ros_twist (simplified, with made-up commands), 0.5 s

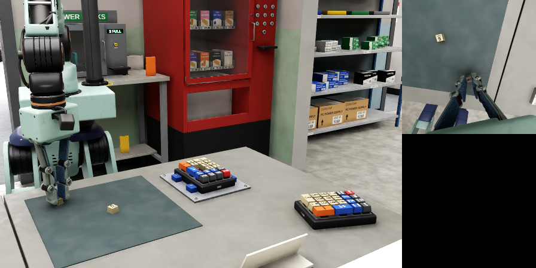R 505 -50 27, 0 0 -100, 54 -84 0, 15. Camera 1341 -91 385, -88 38 -28, 40 92 0

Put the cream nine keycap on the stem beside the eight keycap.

twist: {linear: {x: 0.003, y: 0.021, z: 0.042}, angular: {x: 0.00, y: 0.00, z: -0.12}}
gripper: {position: 0.010}
